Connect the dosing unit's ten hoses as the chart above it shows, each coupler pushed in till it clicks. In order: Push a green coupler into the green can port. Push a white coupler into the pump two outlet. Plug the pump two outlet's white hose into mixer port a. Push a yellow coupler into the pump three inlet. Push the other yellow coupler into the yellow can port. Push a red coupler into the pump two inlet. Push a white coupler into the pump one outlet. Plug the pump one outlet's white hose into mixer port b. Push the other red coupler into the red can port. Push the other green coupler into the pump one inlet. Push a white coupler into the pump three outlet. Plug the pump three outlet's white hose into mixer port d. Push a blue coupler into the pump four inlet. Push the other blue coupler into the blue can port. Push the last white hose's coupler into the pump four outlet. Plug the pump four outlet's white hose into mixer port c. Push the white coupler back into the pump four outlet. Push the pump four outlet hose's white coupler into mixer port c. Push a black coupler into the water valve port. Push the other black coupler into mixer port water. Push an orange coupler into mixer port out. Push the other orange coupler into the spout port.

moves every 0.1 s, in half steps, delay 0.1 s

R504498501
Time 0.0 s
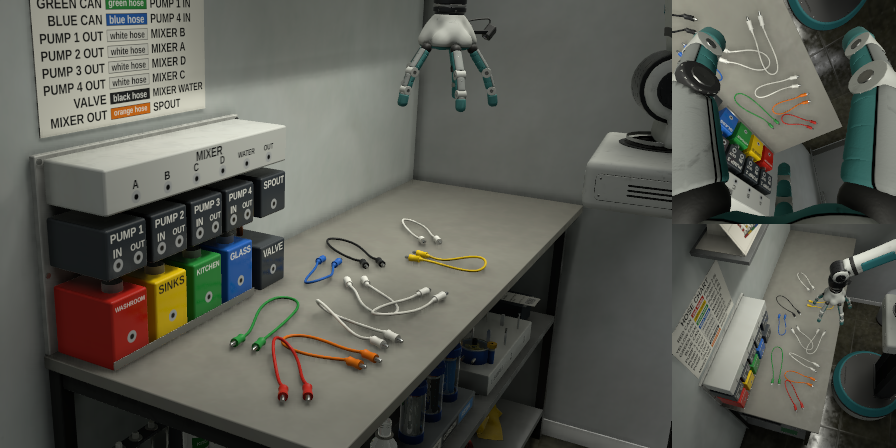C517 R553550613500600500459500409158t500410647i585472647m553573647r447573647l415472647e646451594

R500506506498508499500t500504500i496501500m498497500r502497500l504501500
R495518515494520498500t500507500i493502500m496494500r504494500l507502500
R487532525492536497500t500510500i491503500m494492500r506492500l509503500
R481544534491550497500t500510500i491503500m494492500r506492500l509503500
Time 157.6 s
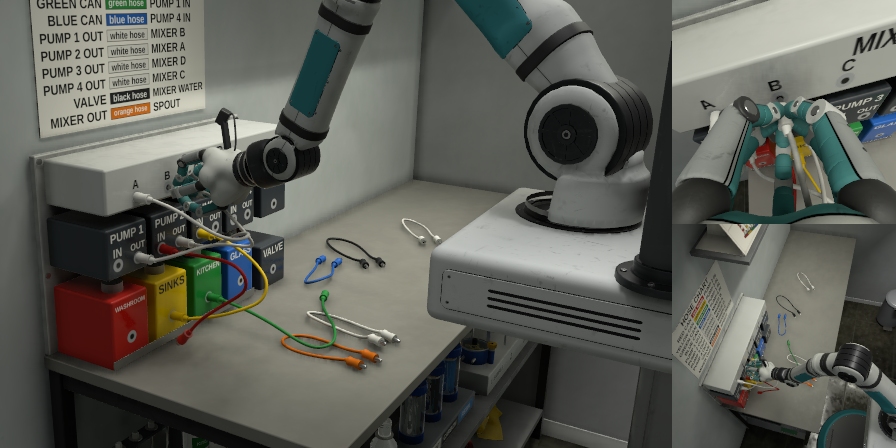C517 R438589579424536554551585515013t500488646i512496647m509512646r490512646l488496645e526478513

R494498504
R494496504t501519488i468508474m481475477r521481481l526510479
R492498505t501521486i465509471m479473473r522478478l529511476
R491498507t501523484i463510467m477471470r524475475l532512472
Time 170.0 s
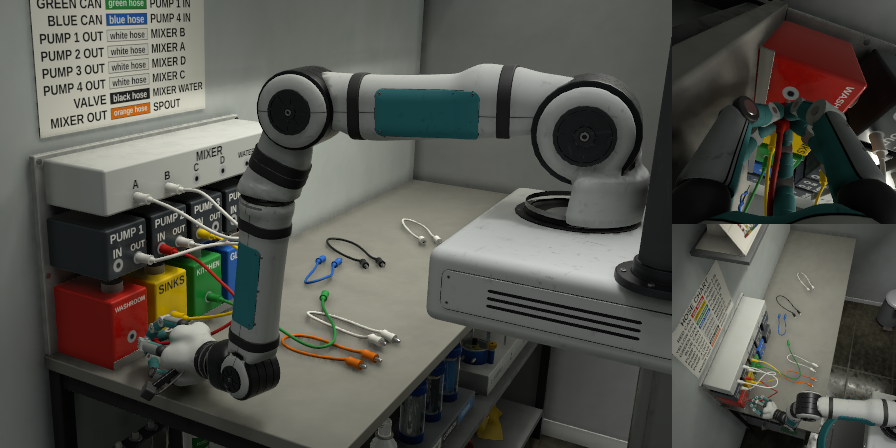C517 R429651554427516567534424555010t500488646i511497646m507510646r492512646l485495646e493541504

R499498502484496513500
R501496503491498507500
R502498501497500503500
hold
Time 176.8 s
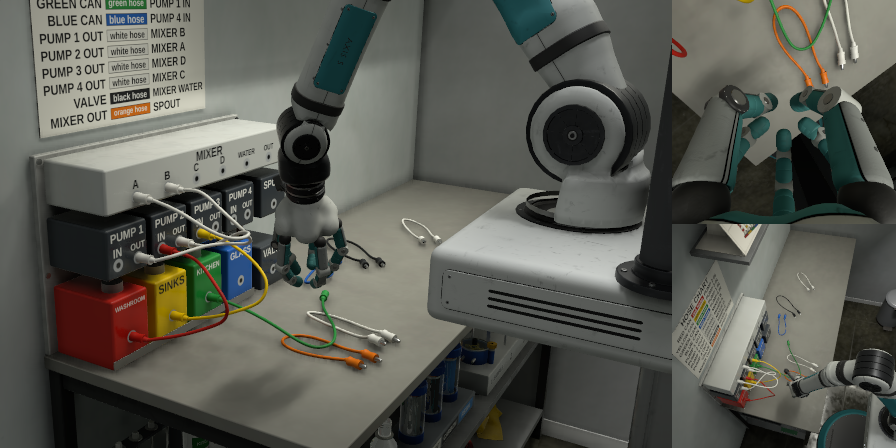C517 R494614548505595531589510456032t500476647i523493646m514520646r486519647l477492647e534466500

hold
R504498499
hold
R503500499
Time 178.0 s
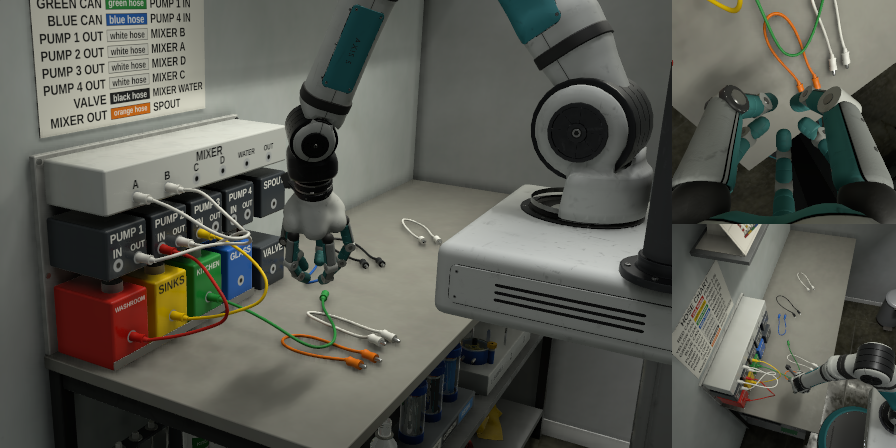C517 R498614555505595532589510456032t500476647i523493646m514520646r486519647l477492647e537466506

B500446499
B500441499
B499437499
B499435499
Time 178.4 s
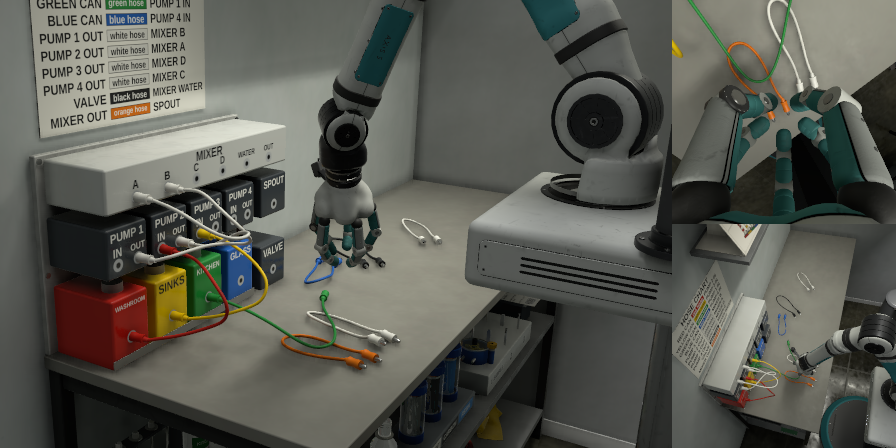C517 R511614577505595531589510455032t500476647i523493646m514520646r486519647l477492647e549466526

B500436498
B500438498
B500442499
B500448499
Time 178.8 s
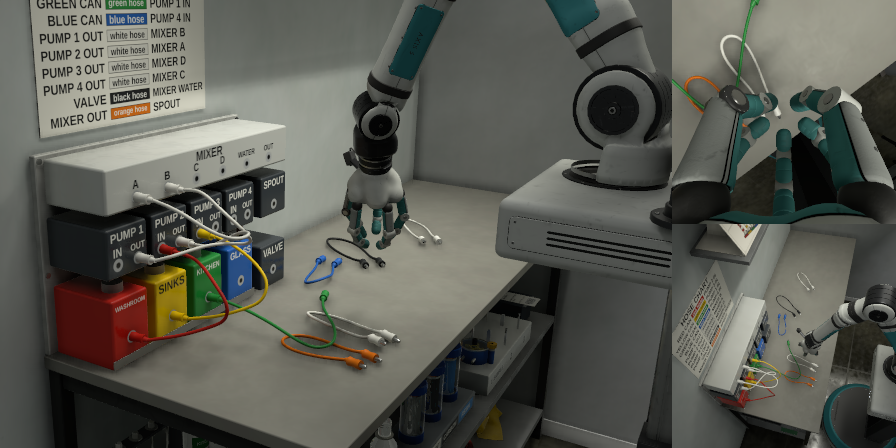C517 R525614602505595531589510455032t500476647i523493646m514520646r486519647l477492647e563466551

B500456499
B500465500
B500475500
B500486500
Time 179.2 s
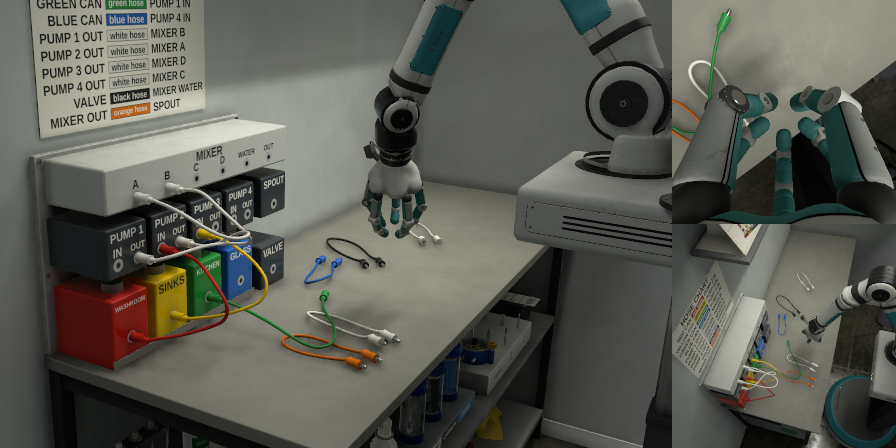C517 R534614618505595531589510455032t500476647i523493646m514520646r486519647l477492647e573466569

hold
hold
hold
hold
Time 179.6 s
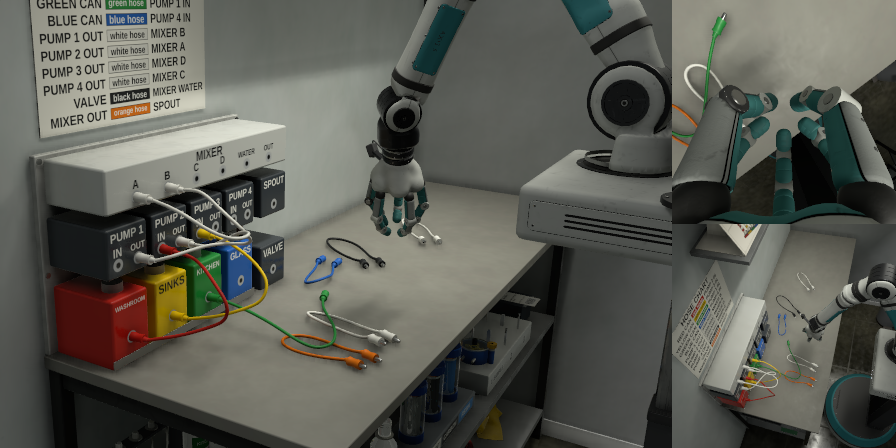C517 R535614619505595531589510455032t500476647i523493646m514520646r486519647l477492647e574466572

hold
R490512509
R475526516499500497500
R459542524
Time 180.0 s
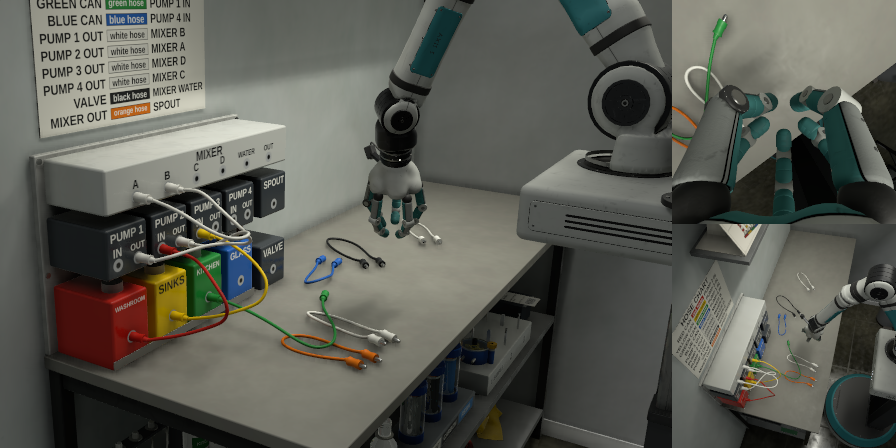C517 R533616620506595531589510455032t500476647i523493646m514520646r486519647l477492647e573467572

R449552530498498499500
R440562536498498499500
R435568538
R433570537
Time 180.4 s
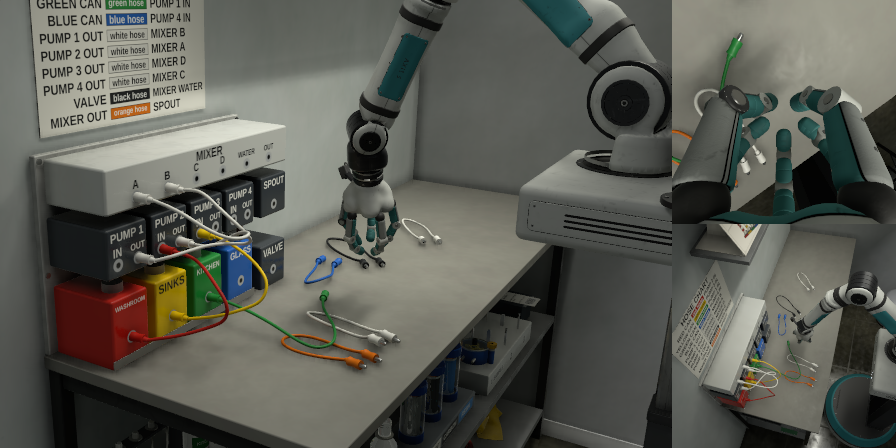C517 R521629627507595530589507455032t500476647i523493646m514520646r486519647l477492647e562479580

R435566538
R443560534
R450552531502500505500
R462538522
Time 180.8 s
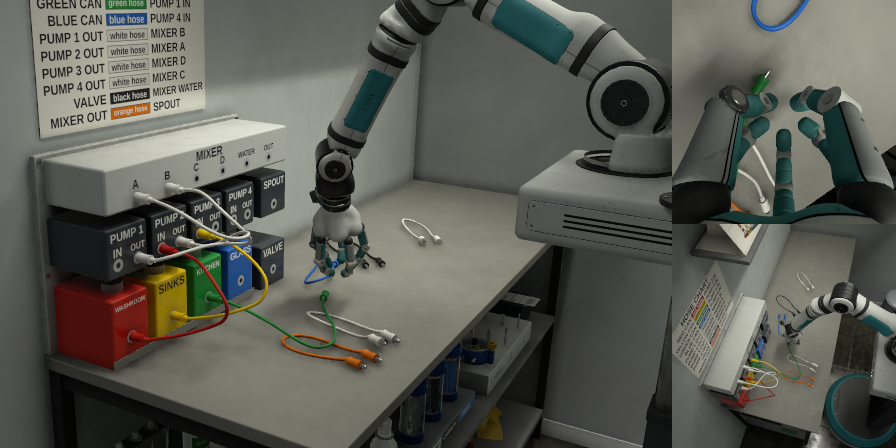C517 R507644635507595530589507455032t500476647i523493646m514520646r486519647l477492647e550497586

R475524516
R488512509
hold
hold
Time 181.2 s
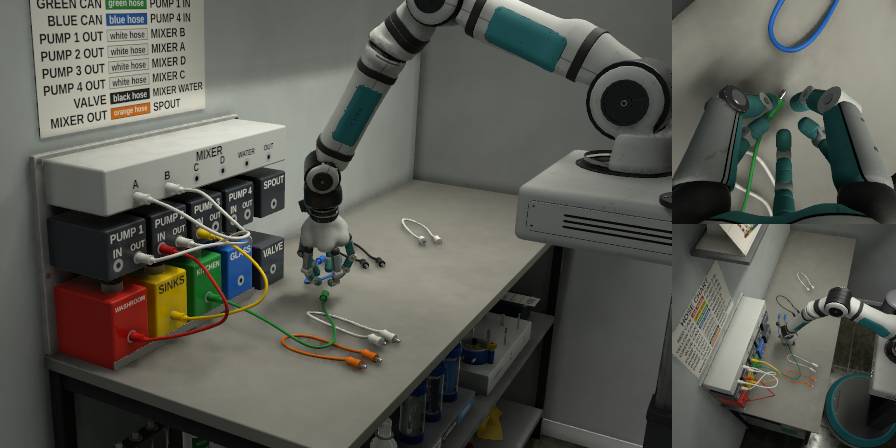C517 R502649638506595530589509455032t500476647i523493646m514520646r486519647l477492647e547505588

hold
R501506498507500498500
R498514495514502497500
R497520490518504496500
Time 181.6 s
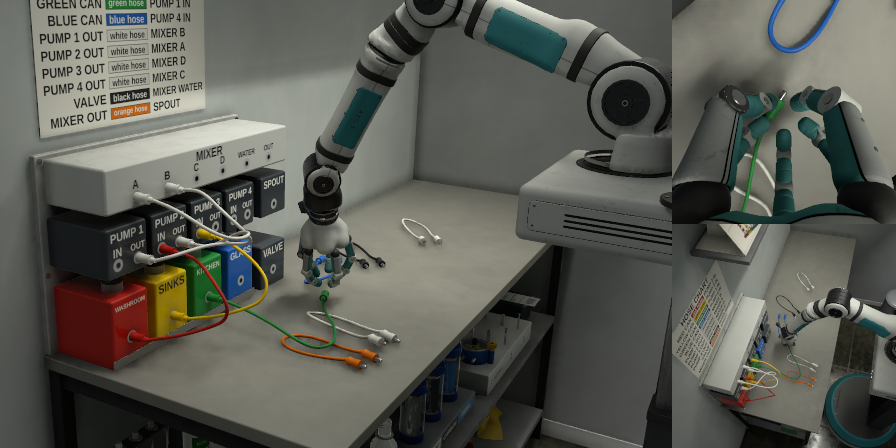C517 R502650638507594534589510455032t500476647i523493646m514520646r486519647l477492647e546506588

R497522490520504497500
R498528493519502501500
R498530495515500501500
R501530498
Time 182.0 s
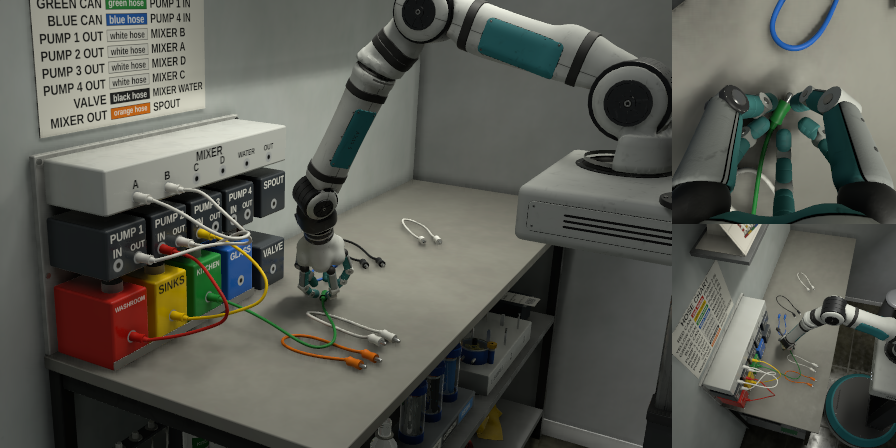C517 R501656637509588546588515455032t500476647i523493646m514520646r486519647l477492647e542511584

R503528499502500501500
R504518499
R506514502t500502500i499500501m500499501r497501502l498501502
Rt500506499i496501500m498496500r498499502l500503502
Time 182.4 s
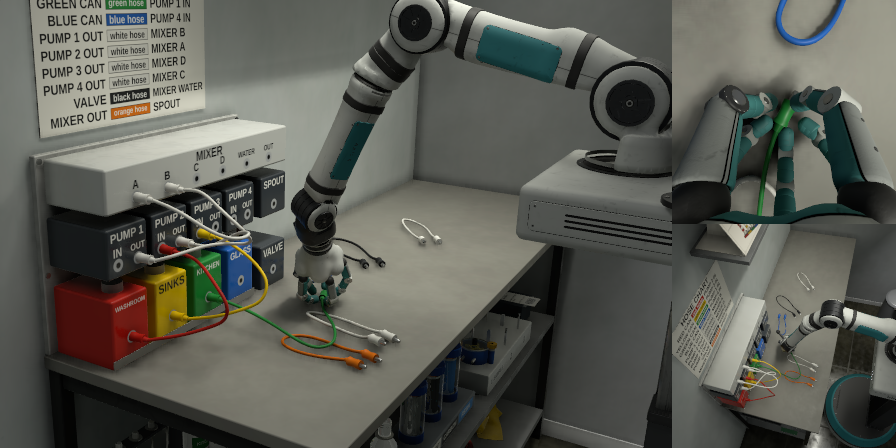C517 R500659636509587548588516455029t500476647i523493646m514520646r491517644l482491644e540516583

hold
R505510504t500505500i494502500m497495500r498499503l497502503
Rm497496500r495503502l494501502
Rt500499500i497500498m499500499r496501501l497502501
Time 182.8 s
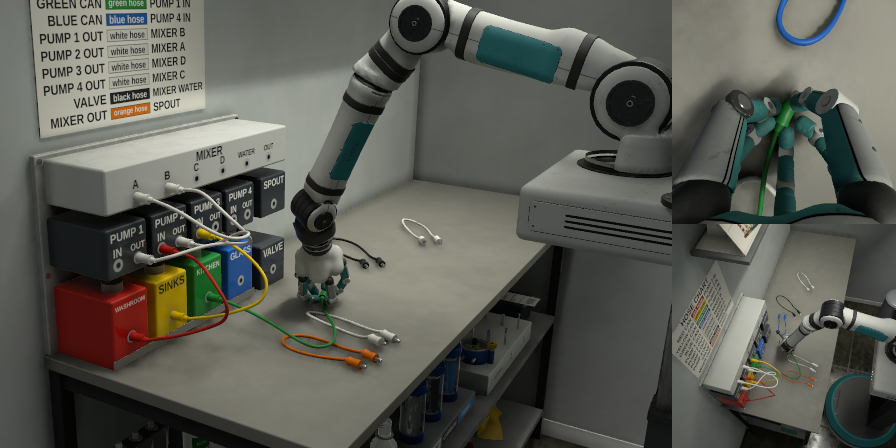C517 R500659636509587548588516455020t500482646i522493648m512516647r492516645l485493645e540516583

Rt500502498i493502496m497497497r499497499l502503499
Rt500505496i489503494m495494495r502493497l507504497
Rt500507496i486504493m494492495r503491496l508505496
Rt500505498
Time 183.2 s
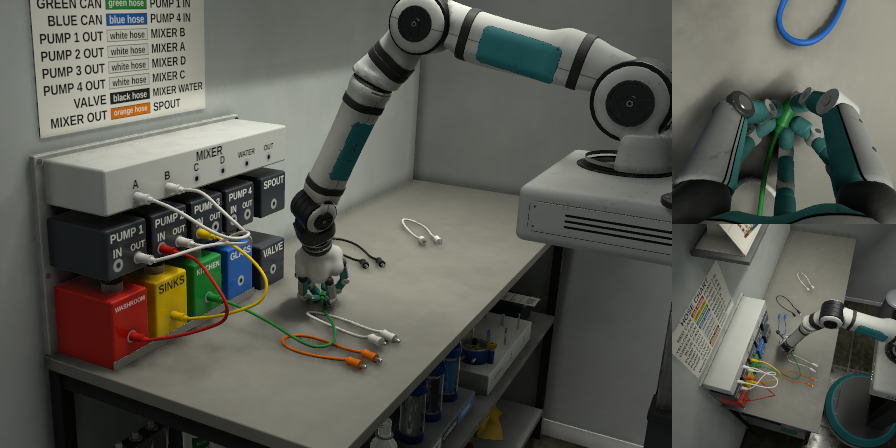C517 R500659636509587548588516455014t500486644i521494647m508511643r492515644l485493644e540516583

Rm497495497
hold
hold
Rl508505496
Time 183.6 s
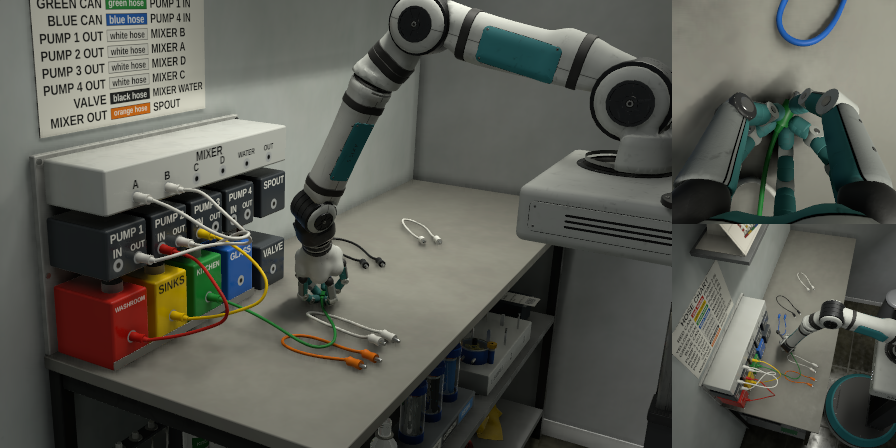C517 R500659636509587548588516456012t500488643i520494646m507511643r492515644l485493644e540516583

R507504505
R507482505
R506458502
R504446499r504492496
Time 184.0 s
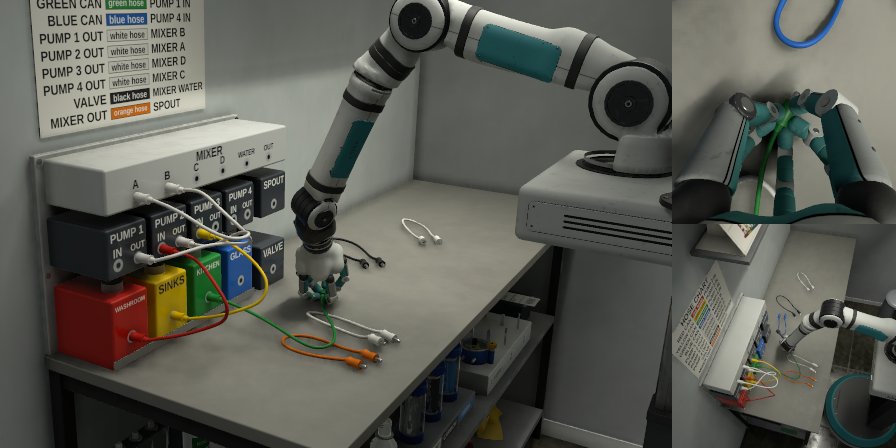C517 R500657637509587548588516455011t500488643i520494646m507510643r491514644l485493645e540515583

R504452499t500502499
R504472499
R502490501
hold
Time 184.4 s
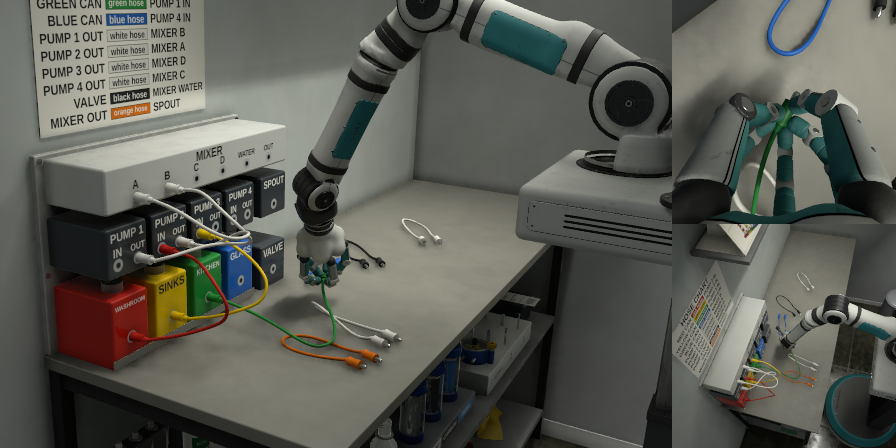C517 R500649636509587548588516455011t500488643i520494646m507510643r491514644l485493645e542507582

hold
R507482488501494496500
R511460470502488490500
R515440454501480485500
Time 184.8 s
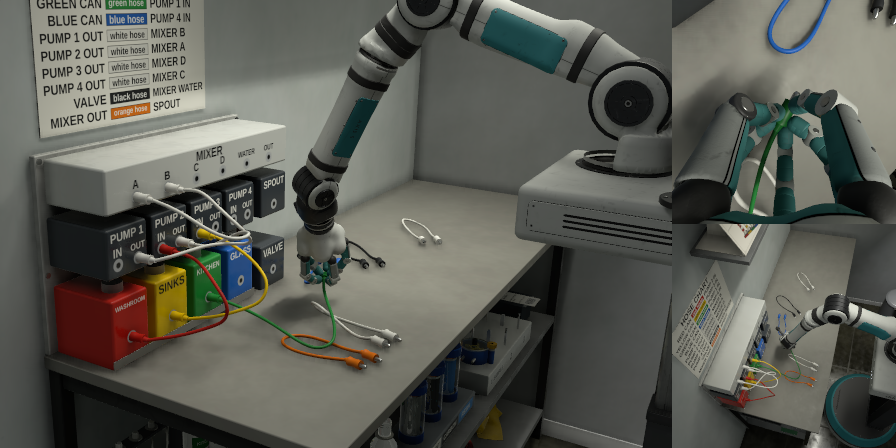C517 R501647635509587549590514458011t500488643i520494646m507510643r491514644l485493645e543506581

R518428440502474482500
R514422426503468480500
R506426413504464478500
R497436403504460476500
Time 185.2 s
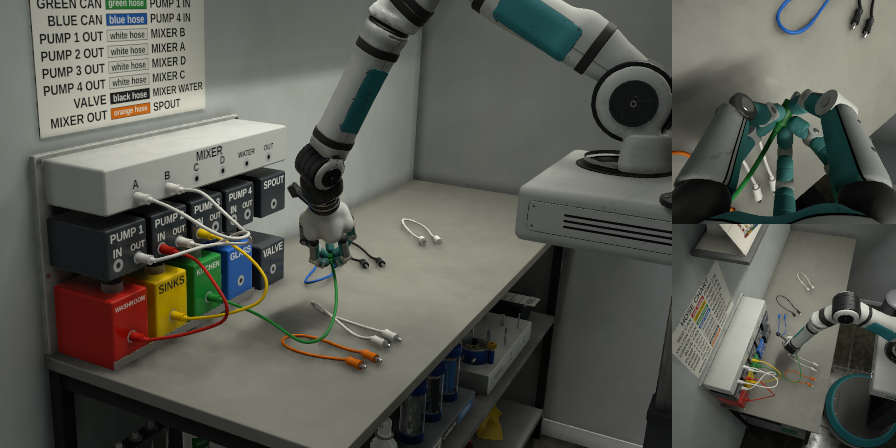C517 R503631620510584553598502479011t500488643i520494646m507509643r491514644l485493645e546492571

R491446397504458476500i487503494
R487452395506458477500
R485454395508456479500l509505495
R484456392507456481500
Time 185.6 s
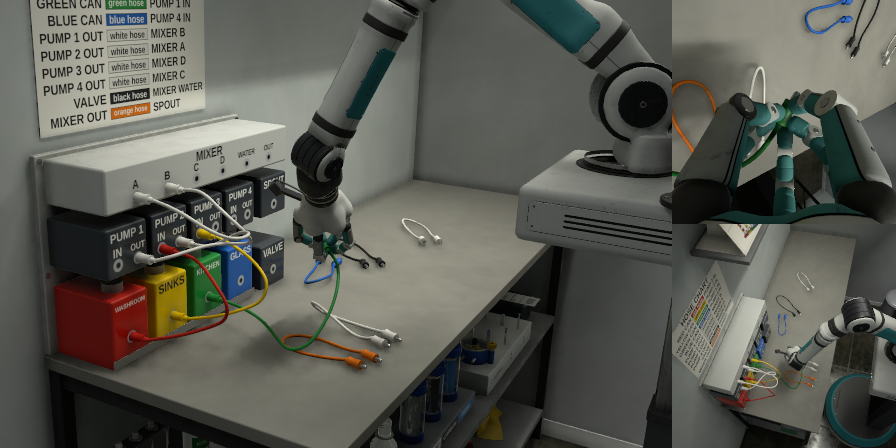C517 R500619597506580560598484511011t500488643i519494646m507509642r491514644l485493645e549482555

R482456391507458481500
R475462395509458482500
R468472397510458484500
R457482397509460486500t500502499
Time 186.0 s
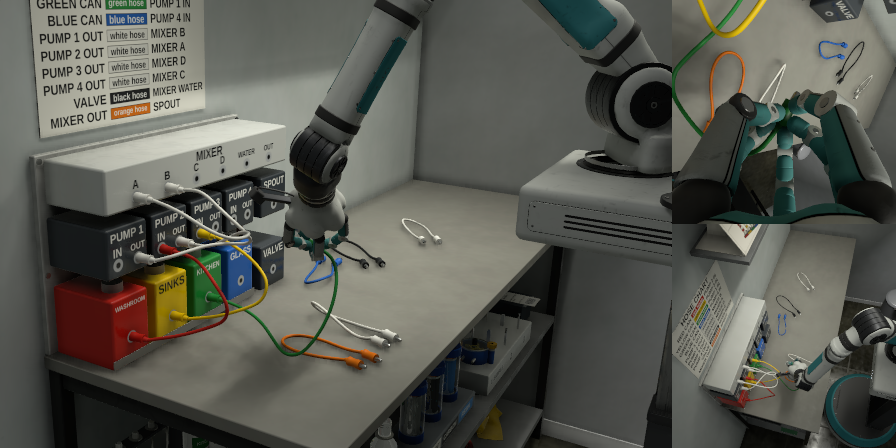C517 R494610574496576565586470540011t500488643i519494647m507509642r491514644l485493645e553478540

R448488398509462486500
R443492400510466489500
R442494402510468491500m498498499
R436496406510470491500t500501500r503496498
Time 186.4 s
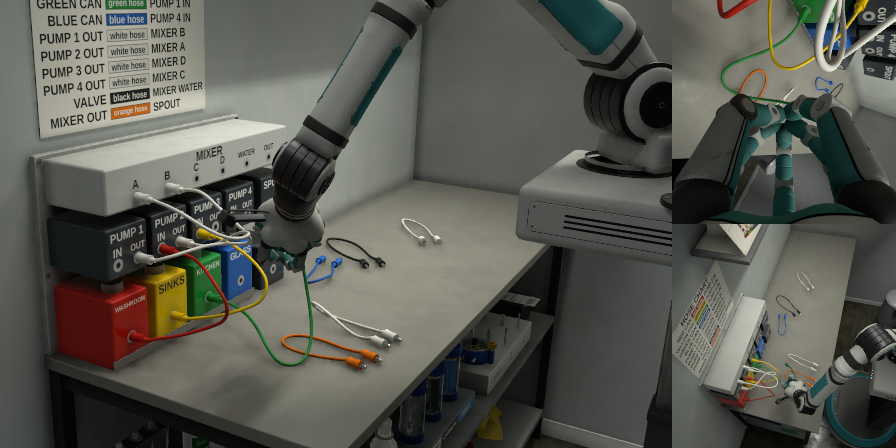C517 R481608551484571569569458559005t500490642i512496643m505507641r493510642l489496643e551481527

R445498429508478495500t500494504i504499503m505507505r497505504l495498503
R474498467t500497504i502500503m503504505r498503504l498499503
R497498497500498500500t500499503i500500503m502503505r500501503l499500503
Rt500503501i498501501r501498501l502501501
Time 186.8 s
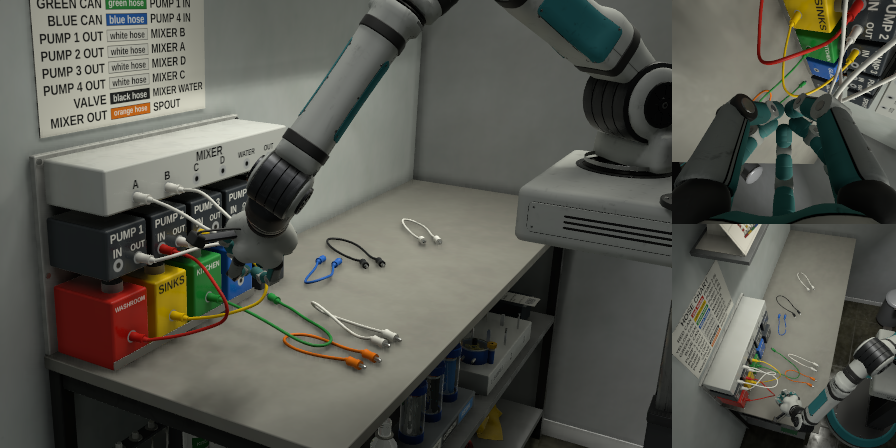C517 R472608539478568570559452565013t500486646i514495646m508511645r491513646l486495646e548488519

Rt500504500i496501500m498497500r503496500l504501500
Rt500505500i495502500m497496500r503496500l504501500
Rt500505500i495502500m497496500r503496500l505501500
Rt500506500i494502500m496495500r503495500l505502500
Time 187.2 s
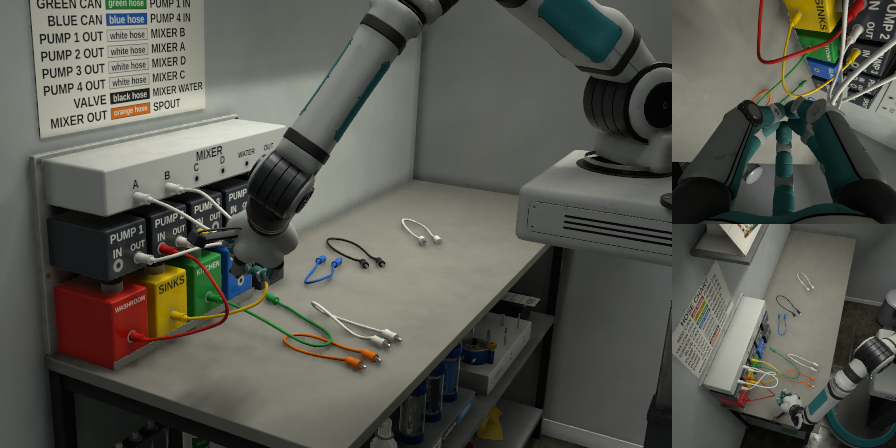C517 R472608539478569569559452565007t500490647i512496648m507509647r493510647l488496647e548488519

R506494502t500498499i500500499m500500499r500500499l500500499
R517478511499498504500t500493499i503499498m502503498r498503498l497498498
R529460519497498508500t500489500i506498498m504506498r496506498l494497498
R543442533493498512500t500489499i509497499m506508499r494508499l491497499
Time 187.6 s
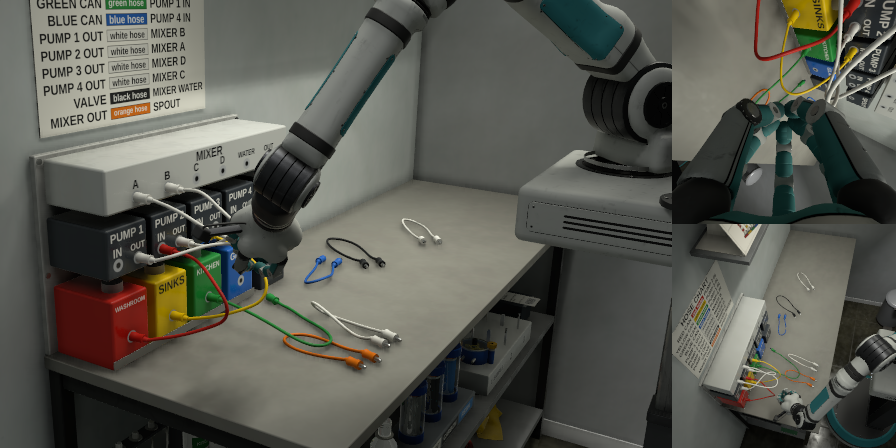C517 R474605540476569569559454566011t500486647i513496647m508510647r492511647l487496647e550485520

R550440550490498516500t500491499i510497500m506509500r494508500l491497500
R544462578488504515500
R532494599488512515500l496499501
R516524608487516512500m501501500
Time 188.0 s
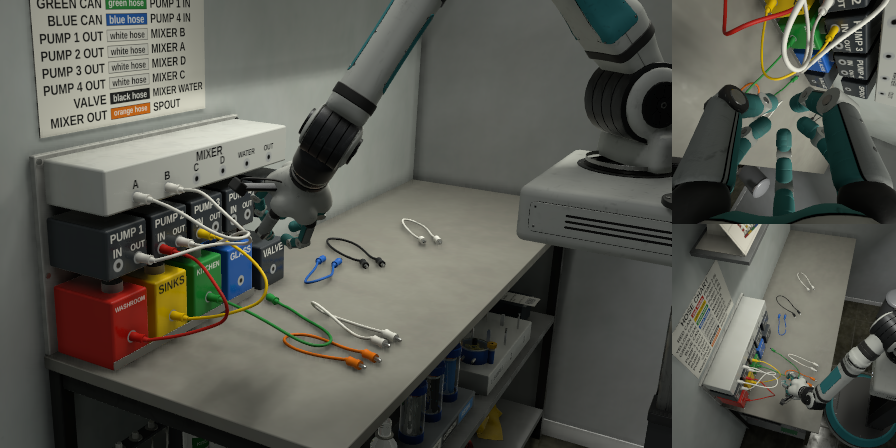C517 R483596553470571564564466568031t500476646i523493647m514519646r486519646l478493646e562471528

R507540609488518510500
R505544608488518509500
R505542608488518510500
R507542609485520512500
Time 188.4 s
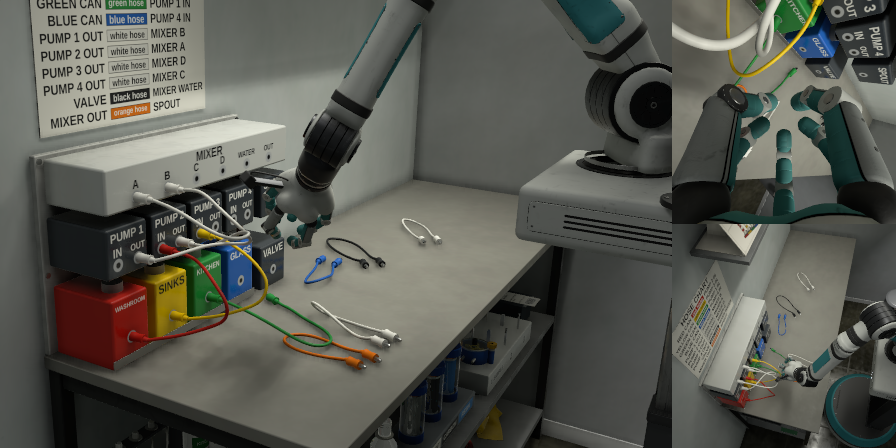C517 R484605577472574561576478562033t500475646i524493647m514520646r486520646l477492647e559472540

R508544607485520512500
R504548606485520512500
R500552604484520513500
R494560598484518513500
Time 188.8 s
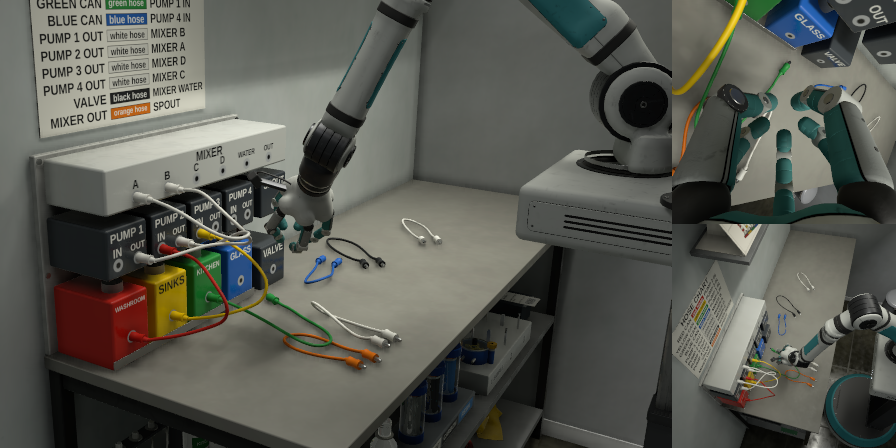C517 R485616601475579556586491551033t500475646i524493647m514520646r486520646l477492647e553478554

R487570589484516513500
R479578580484512513500
R474582571484510513500
R474576561487508512500
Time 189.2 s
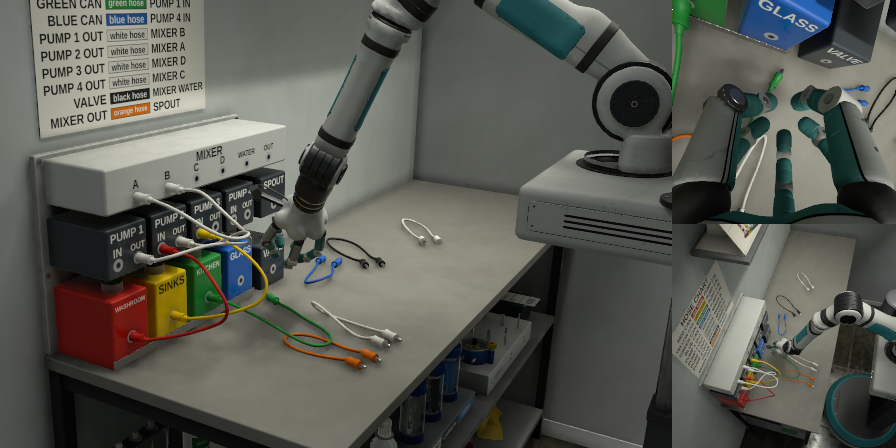C517 R481632620473583549591506540033t500475646i524493647m514520646r486520646l477492647e547490569

R475568551488506510500
R482550538490504509500
R489532526495502507500
R494514511499500504500
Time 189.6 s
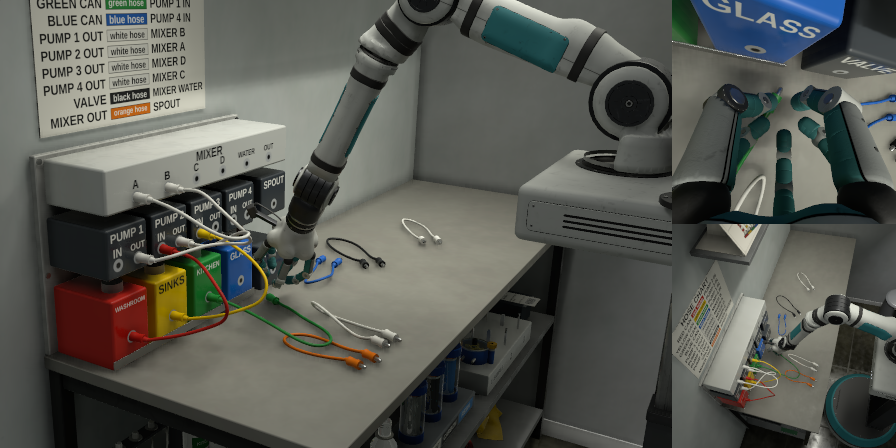C517 R476646630470585543592515535033t500475646i524493647m514520646r486520646l477492647e543504580

R499504502499500502500
hold
hold
hold
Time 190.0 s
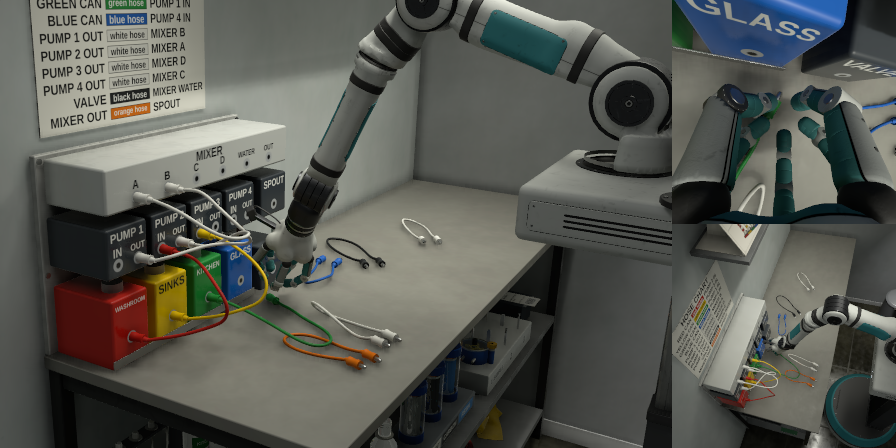C517 R476648631469585543592516535033t500475646i524493647m514520646r486520646l477492647e542507581

R503500499
R499516496
R498534495
R499542496
